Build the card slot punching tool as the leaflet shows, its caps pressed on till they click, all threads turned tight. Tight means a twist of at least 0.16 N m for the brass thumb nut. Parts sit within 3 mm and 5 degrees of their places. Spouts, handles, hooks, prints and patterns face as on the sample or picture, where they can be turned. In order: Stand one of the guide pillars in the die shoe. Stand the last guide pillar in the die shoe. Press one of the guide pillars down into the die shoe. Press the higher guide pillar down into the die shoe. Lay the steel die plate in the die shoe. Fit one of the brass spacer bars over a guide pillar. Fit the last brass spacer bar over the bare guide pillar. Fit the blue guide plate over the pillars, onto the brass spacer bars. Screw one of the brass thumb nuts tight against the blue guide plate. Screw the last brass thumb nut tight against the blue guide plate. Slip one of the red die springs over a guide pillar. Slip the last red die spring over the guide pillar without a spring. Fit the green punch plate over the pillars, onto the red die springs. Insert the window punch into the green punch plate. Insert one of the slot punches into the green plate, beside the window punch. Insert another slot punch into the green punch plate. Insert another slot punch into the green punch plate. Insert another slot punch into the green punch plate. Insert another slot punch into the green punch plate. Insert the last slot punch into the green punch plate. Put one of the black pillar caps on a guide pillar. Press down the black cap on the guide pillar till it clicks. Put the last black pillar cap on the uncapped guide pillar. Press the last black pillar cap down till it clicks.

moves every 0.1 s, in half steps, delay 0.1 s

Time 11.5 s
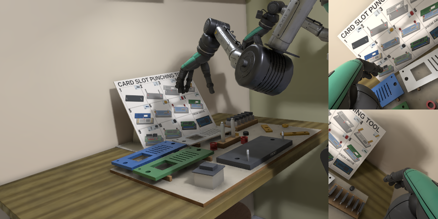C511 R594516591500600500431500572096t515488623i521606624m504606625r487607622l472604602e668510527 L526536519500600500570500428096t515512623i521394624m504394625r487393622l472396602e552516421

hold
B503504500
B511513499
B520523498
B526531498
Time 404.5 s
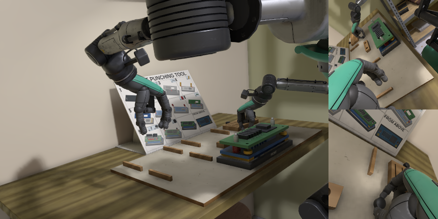C511 R576585560498600503452496588008t515531624i515564625m506544565r490541558l479540553e669544505 L490544436500600500428500431048t515485624i523422625m507422626r490460566l479461559e508492348

R485436456500488500500
R476446432500480500500m500501499r499501499l500501499
R471462413500474500500
R467470405500470500500
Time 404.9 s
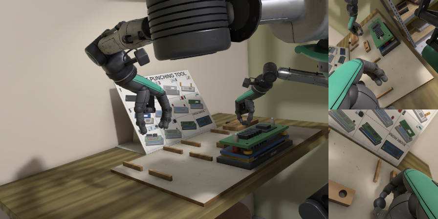C511 R572573547497600503441496580008t515531624i515564625m506544563r490541556l478542551e670542507 L490544436500600500428500431048t515485624i523422625m507422626r490460566l479461559e508492348

R467474405498470499500r500502499
R467474405498472499500
R467474405498472499500
R467474405499470502500
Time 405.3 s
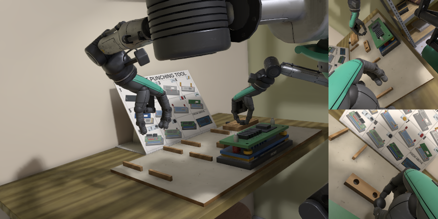C511 R565568529497600503427496568008t515531624i515564625m506545563r490543556l478542551e668543506 L490544436500600500428500431048t515485624i523422625m507422626r490460566l479461559e508492348

R467474405499470502500
R467474405500472500500
R467474405498472499500
R467474405498472499500
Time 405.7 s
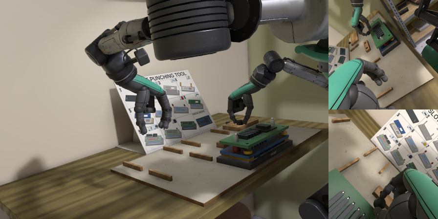C511 R558563508497600502414496551008t515531624i515564625m506545563r490543556l478542551e662546505 L490544436500600500428500431048t515485624i523422625m507422626r490460566l479461559e508492349

R467474405500472500500
R468480410499472502500
R473490419497476500500
R484508448498484499500
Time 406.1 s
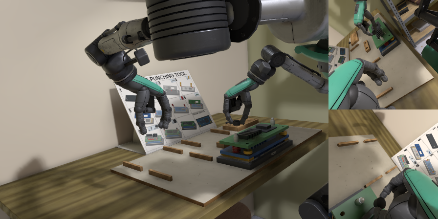C511 R551559489497600501405496532008t515531624i515564625m506545563r490543556l478542551e651548502 L489544436500600500428500431048t515485624i523422625m507422626r490460566l479461559e508492349

R493520477
R498516493499498502500
R500506500
hold
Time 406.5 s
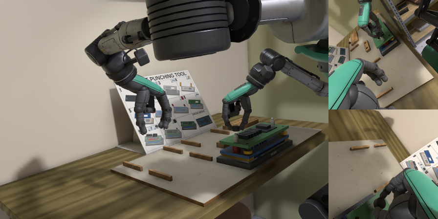C511 R550561483497600500404497528008t515531624i515564625m506545563r490543556l478542551e648550500 L490544436500600500428500431048t515485624i523422625m507422626r490460566l479461559e508492348

Rt499509498
hold
R499500502
R500502503501500498500
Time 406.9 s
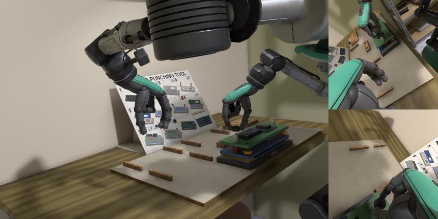C511 R550562484497600500404497528008t514531624i515564625m506545563r490543556l478542551e649550500 L489544436500600500428500431048t515485624i523422625m507422626r490460566l479461559e508492348

R500506503
R500510500e504496505
R500512500
R500510500t502509497
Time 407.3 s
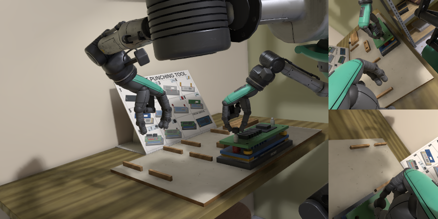C511 R549563484497600501404497528008t514531624i515564625m506545563r490543556l478542551e649549501 L489544436500600500428500431048t515485624i523422625m507422626r490460566l479461559e508492348

R500512500
R500512500
R503508500
R503504500
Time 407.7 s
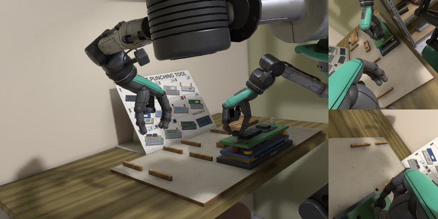C511 R549566484497600501404497528008t515531624i515564625m506545563r490543556l478542551e650549501 L490544436500600500428500431048t515485624i523422625m507422626r490460566l479461559e508492348

hold
R500502500
hold
Rt500505499i501495499
Rt500501500i500499500
Rt500499500i500501500
Rt500498500i500502500
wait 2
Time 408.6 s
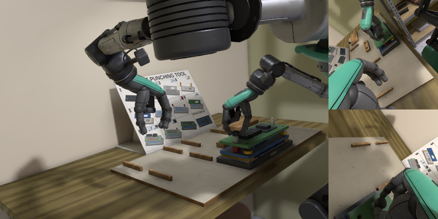C511 R550566484497600501404497528011t515529624i515566625m506545563r490543556l478542551e650549501 L490544436500600500428500431048t515485624i523422625m507422626r490460566l479461559e508492348

R500494500t500498500m500499503r500499502l500499501
R499484502500500497500t500497500i500501500m500499506r500496503l501497503
R499476502498502496500t500503501i500497501m500499511r500497510l501498509
R498474503t500503501l501499508
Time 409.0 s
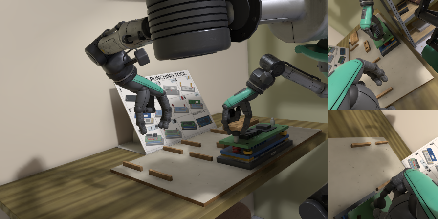C511 R550565484498600501404498528012t515528624i515567625m506544565r490541557l478540552e649549501 L490544436500600500428500431048t515485624i523422625m507422626r490460566l479461559e508492348

R499480502500502497500t500504500i500495500
R500490500t500505500i500493500
Rt500505500i500493500
Ri501494500
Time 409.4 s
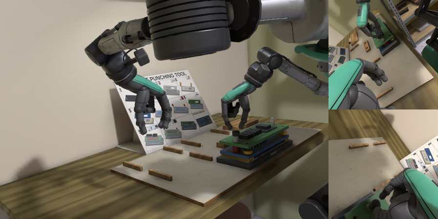C511 R549561484500600500404500529004t515533624i515561626m506543574r490540566l479539560e646549501 L489544436500600500428500431048t515485624i523422625m507422626r490460566l479461559e508492348

R500498500t500504500i501493500
Rt500505500i501493500
Rt500505500
R500502500t500505500
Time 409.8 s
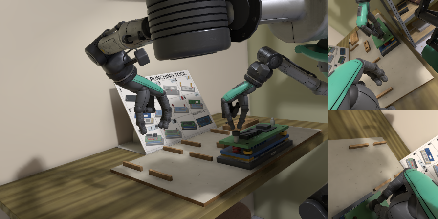C511 R549561484500600500404500529000t515537625i516554626m506543574r490540566l479539560e646549501 L490544436500600500428500431048t515485624i523422625m507422626r490460566l479461559e508492348

R500504500500498500500t500503499i500496499
R500506500t502517493i503482493m500500498r500501498l500500498
R500508500t501513495i502486495m500500497r500500497l501500497
R500510500t501504499i501495499m500500497r500500497
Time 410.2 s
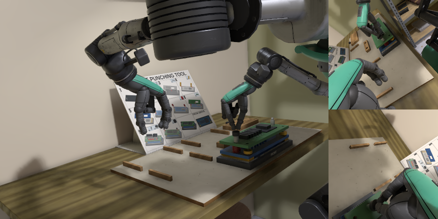C511 R549561484500600500404500528000t515540624i517551625m506543574r490540566l479539559e646549501 L490544436500600500428500431048t515485624i523422625m507422626r490460566l479461559e508492348

R503512500t501504499i501497499m500500497r500500497l501500497
R503514500t501509497i501492497m500500497r500500497
R503518500t501509497r500501498l500501499
R502524501m500501500r500501500
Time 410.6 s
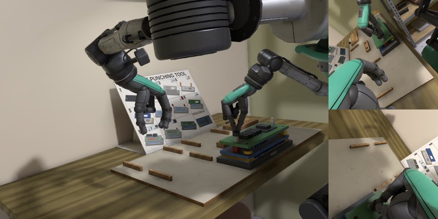C511 R549562484499600500404499528000t514539625i517550625m506543569r490540562l479539556e647549501 L490544436500600500428500431048t515485624i523422625m507422626r490460566l479461559e508492348

R502526501m500500501r500501501l500500501
R504530501m500500502
R504536501r500500501
R503540502l500500501
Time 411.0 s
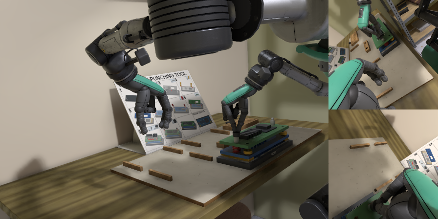C511 R549563484498600500404498528000t514539624i517549625m506544570r490541562l479540556e648549501 L490544436500600500428500431048t515485624i523422625m507422626r490460566l479461559e508492349

R503546502
R500502503500500497500
hold
Rt501506499i500497499
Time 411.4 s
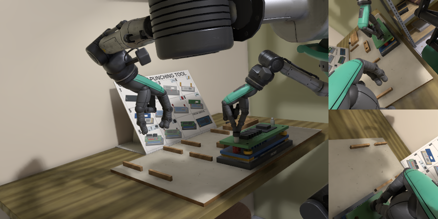C511 R550562484499600500404499528000t514539624i517549625m506544571r490541562l479540557e647549501 L490544436500600500428500431048t515485624i523422625m507422626r490460566l479461559e508492348

Rt502510497i501493497m500500501r500500501
hold
R500502500
hold
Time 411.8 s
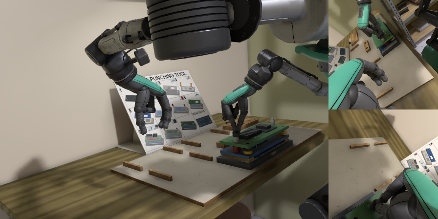C511 R549562484499600500404499528000t514539625i517548625m506544571r490541563l479540557e647549501 L490544436500600500428500431048t515485624i523422625m507422626r490460566l479461559e508492349

R500500500
R502494501t502511497m500500499
R502488501
Rt501507499i500500501m500500501l500500501
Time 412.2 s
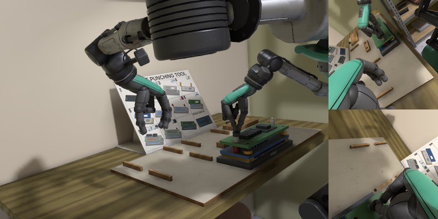C511 R549562484499600500404499528000t514538625i517548624m506544571r490541563l479540557e647549501 L489544436500600500428500431048t515485624i523422625m507422626r490460566l479461559e508492348

Rt501506499r500500501
Rt501505499i499502501m500500502
Rt501506499i500499500r500499502l500499501
Rt502507498i501496499r500499500
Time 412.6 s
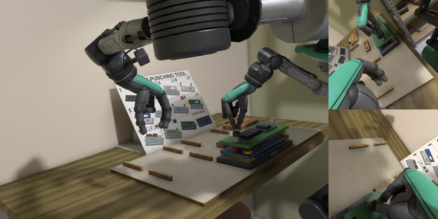C511 R549561484499600500404499528000t514539625i517551625m506544572r490541564l478540558e647549501 L490544436500600500428500431048t515485624i523422625m507422626r490460566l479461559e508492348

Rm500500499r500500499l501500499
R500498500m500500498r500501498 L500506500e501510498
R500496500t501505498e489512504 L500514500e500528500
Rm500500498r500500499l500500499e482520507 L500524500e499542502
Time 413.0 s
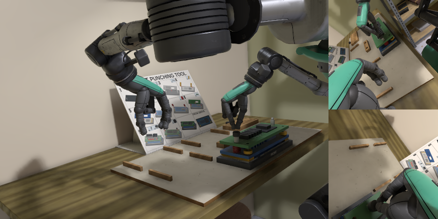C511 R549561484499600500404499528000t514541625i517551626m506544571r490541563l479539557e647549501 L490545436500600500428500431048t515485624i523422625m507422626r490460566l479461559e508492348

Rr500500499l500500499e478528509 L500532500e499548502
Rr500500498l500500499e474532508 L500534500e499550502
Rm500500499l500501499e472534507 L500534500e499550502
R500498500m500500499l500501499e472532507 L500530500e499546502
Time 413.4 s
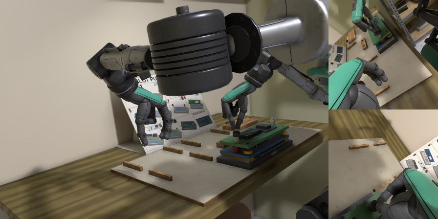C511 R549561484499600500404499528000t514540625i517551626m506544570r490541562l479540556e643555503 L489552436500600500428500431048t515485624i523422625m507422626r490460566l479461559e508502348

R500500500m500500499e477526507 L500524500e499540502
R500500500m500500499l500500499e481518506 L500518500e499532502
Rt501505498i501496498e490510503 Le502524501
L503500500
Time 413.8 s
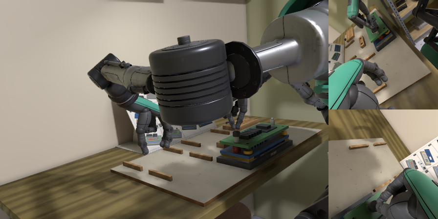C511 R549561484499600500404499528000t514540624i517551626m506544569r490541561l479540555e638561504 L489557436500600500428500431048t515485624i523422625m507422626r490460566l479461559e508510348

Ri501497499 L503498500
hold
hold
R500502503500502497500t501504499
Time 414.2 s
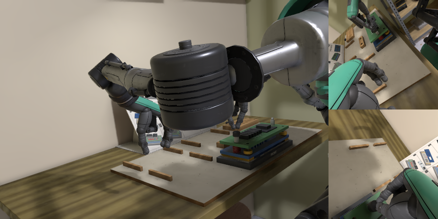C511 R549561484499600500404499528000t514541624i518552626m506544568r490541561l478540555e638561504 L490557436500600500428500431048t515485624i523422625m507422626r490460566l479461559e508512348

R502504517498506499500t501501499i500499499
R506506535500512500500t500491500i499509501m500500503r500500502l500500502
R511510558500522500500t500482500i498519501m500500505r499501503l500499504
R514512581502530501500t500481500i498520500m500500505r499501503
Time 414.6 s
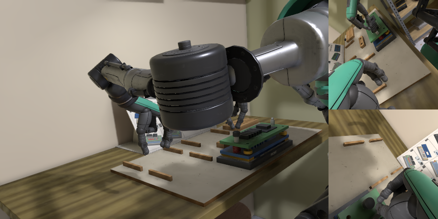C511 R550562489500600500406500534000t515537624i517557626m506543570r490541562l478540556e639561505 L490557436500600500428500431048t515485624i523422625m507422626r490460566l479461559e508512348

R514516594502536501500i498512499r500500502l501499503
R515516599500538500500t500495500
R515516599500536500500r500499501
R515516599503536500500r500499501
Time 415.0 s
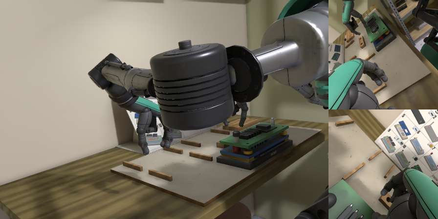C511 R553565509499600500418500557022t514521624i515572626m506544574r490541565l479539560e646560507 L490557436500600500428500431048t515485624i523422625m507422626r490460566l479461559e508512348

R515516599503538500500
R515516599502538501500t500501500i500499500
R515518599502536501500
R515516599503536500500
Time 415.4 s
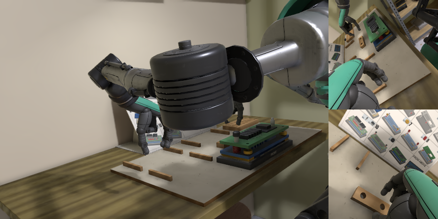C511 R556568531499600500437499577021t515521624i515572626m506544574r490540566l479539560e649559508 L490557436500600500428500431048t515485624i523422625m507422626r490460566l479461559e508512348

R515514599503536500500
R515516599502538501500
R515516599502538501500e486486515
R515514599503536500500
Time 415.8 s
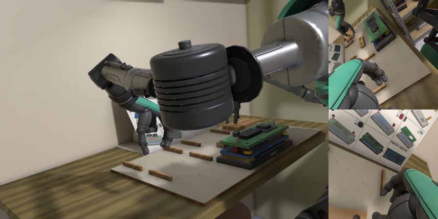C511 R560572552499600501460499592021t515522624i515572626m506544574r490540566l479539560e648557510 L490557436500600500428500431048t515485624i523422625m507422626r490460566l479461559e508512348

R515516599503536500500
R514518598500536500500
R515514599502538501500
R515514599503538500500
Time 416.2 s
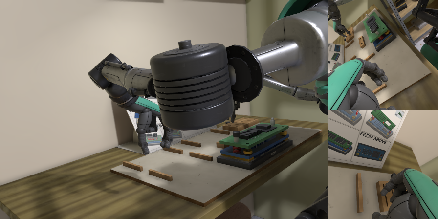C511 R563575573500600501486499599021t515522624i515572626m506544574r490540566l479539560e642554514 L490557436500600500428500431048t515485624i523422625m507422626r490460566l479461559e508512348

R515514599503536500500
R514514598503536500500
R513514595503536500500
R512512587503532500500
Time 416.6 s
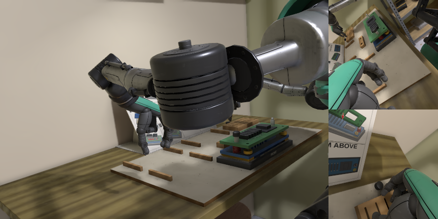C511 R567579594501600501513499599021t515522624i515572626m506544574r490540566l479539560e633548518 L490557436500600500428500431048t515485624i523422625m507422626r490460566l479461559e508512348

R509508564503524500500
R506504542503516500500
R501502521
hold
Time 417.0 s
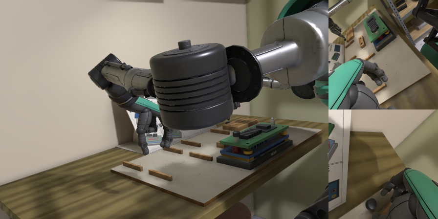C511 R568581607501600502528498596021t515522624i515572626m506544574r490540566l479539560e623538521 L490557436500600500428500431048t515485624i523422625m507422626r490460566l479461559e508512348

hold
hold
hold
Re513490512
Re521480521
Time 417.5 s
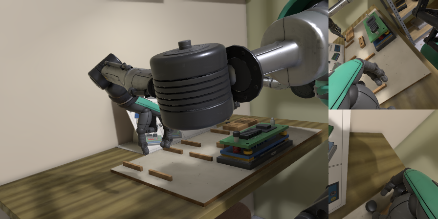C511 R568581607501600502528497596021t515522624i515572626m506544574r490540566l479539560e622537521 L490557436500600500428500431048t515485624i523422625m507422626r490460566l479461559e508512348

Re523476523
Re517474520
Re516472519
Re514472518
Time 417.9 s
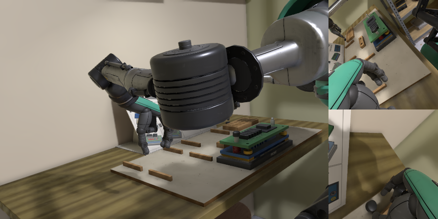C511 R568581607501600503528497596021t515522624i515572626m506544574r490540566l479539560e627531526 L490557436500600500428500431048t515485624i523422625m507422626r490460566l479461559e508512348

Re512470517
R500500500e511468516
Re508468516
Re508468513
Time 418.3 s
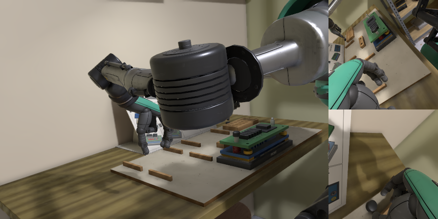C511 R568581607501600503528497596021t515522624i515572626m506544574r490540566l479539560e629526529 L490557436500600500428500431048t515485624i523422625m507422626r490460566l479461559e508512348

Re504468511
Re501466508
R501500498e498466509
Re497466508
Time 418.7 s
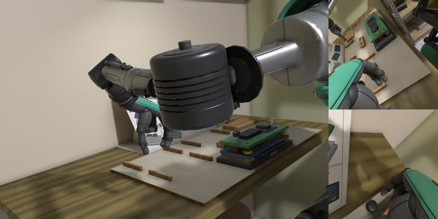C511 R568581607501600503528497596021t515522624i515572626m506544574r490540566l479539560e629518532 L490557436500600500428500431048t515485624i523422625m507422626r490460566l479461559e508512348

Re495466506
R502498501e492466504
Re490470503
hold
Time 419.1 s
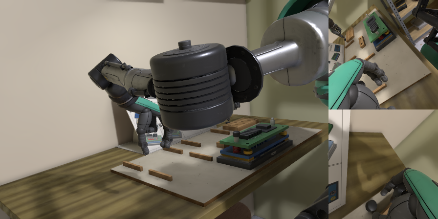C511 R568581607501600503528497596021t515522624i515572626m506544574r490540566l479539560e629512533 L490557436500600500428500431048t515485624i523422625m507422626r490460566l479461559e508512348

hold
hold
R497512500
R493526500502500501500
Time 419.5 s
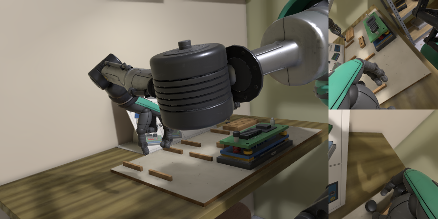C511 R568581607501600503528497596021t515522624i515572626m506544574r490540566l479539560e628510533 L490557436500600500428500431048t515485624i523422625m507422626r490460566l479461559e508512348

R494532498
R498528499
R500516500
hold
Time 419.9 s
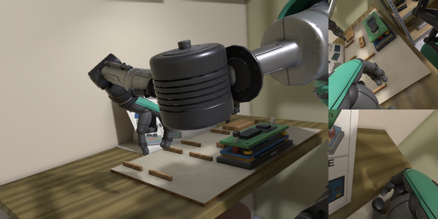C511 R567587607500600503529497596021t515522624i515572626m506544574r490540566l479539560e625514532 L490557436500600500428500431048t515485624i523422625m507422626r490460566l479461559e508512348

R500500500
Rt501502501i500497500
Rt500507501i500491500
Rt500506500i500493500
Rt500506499i500493499m500500499r500500499l500500499
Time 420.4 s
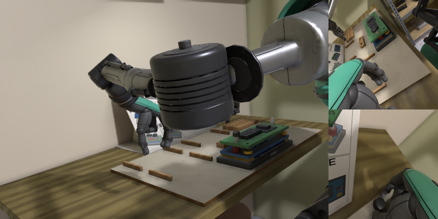C511 R567587607500600503528497596012t515527625i515565626m506544574r490540566l479539560e625514531 L490557436500600500428500431048t515485624i523422625m507422626r490460566l479461559e508512348

Rt501511497i501490497m500500497r500500497l500500497
Rt501512497i502488497
Rm500500497r500500497l501500497
Rm500500497r500500497l501501497
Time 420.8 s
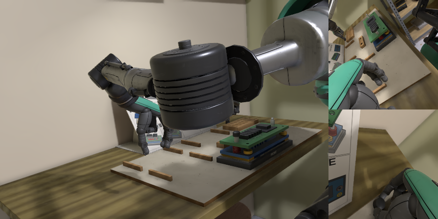C511 R567587607500600503528497596008t515530624i516562625m507544571r490540563l479539557e625514531 L490557436500600500428500431048t515485624i523422625m507422626r490460566l479461559e508512348

Ri501490497m500500497
Rm500500497r500500497l500500498
Rm500500497l500500498
R501496498m500500497r500501497l500500498
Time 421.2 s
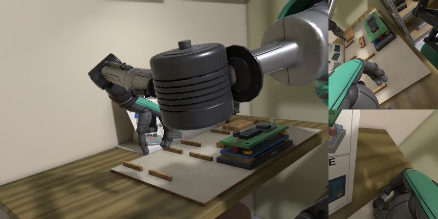C511 R567587607500600503529497596008t515529624i516562625m507544568r490540560l479539554e625514531 L490557436500600500428500431048t515485624i523422625m507422626r490460566l479461559e508512348

R502484497
R503468490499502502500m500500497l500501498
R509462464499504502500e542464517
R518462436500506500500m500501498r499501499l500501499
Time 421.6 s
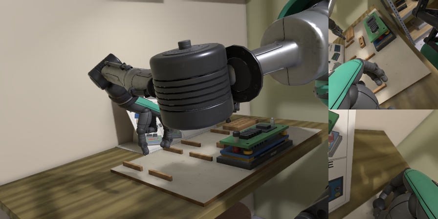C511 R568583605500600503529497596008t515529624i515562625m507544564r490541557l479540552e627512533 L490557436500600500428500431048t515485624i523422625m507422626r490460566l479461559e508512348

R525468414500508500500
R527472405500508500500
R526474402498508499500r500502499l500501500
R528476401498508499500e542480504
